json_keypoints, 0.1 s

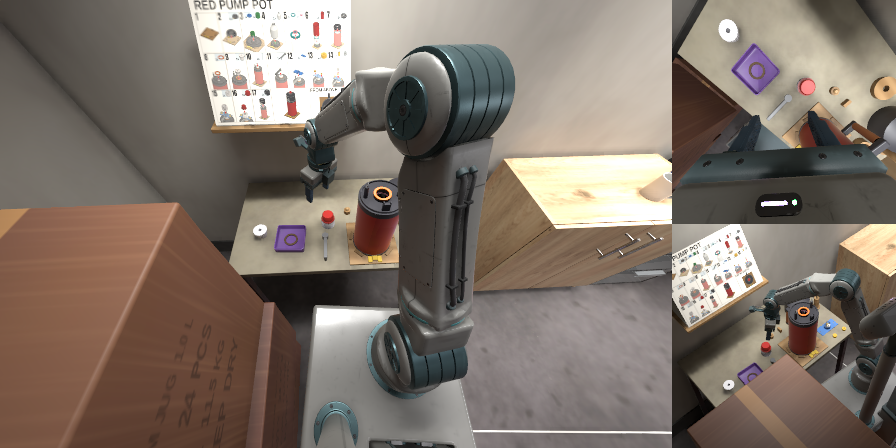R 506 232 980, 8 12 -99, 80 -60 -1, 68. Base. Head 2 54. Camera -4 153 1512, 58 2 -81, 4 -100 0
{"arm": {"points": [496.2, 217.7, 1098.7, 470.4, 257.9, 980.2, 540.7, 205.5, 979.5]}, "base": [0.0, 0.0, 0.000], "head": [0.038, 0.948]}

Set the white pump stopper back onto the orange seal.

{"arm": {"points": [503.0, 259.7, 1060.9, 474.8, 296.6, 941.9, 546.4, 246.0, 941.5]}}
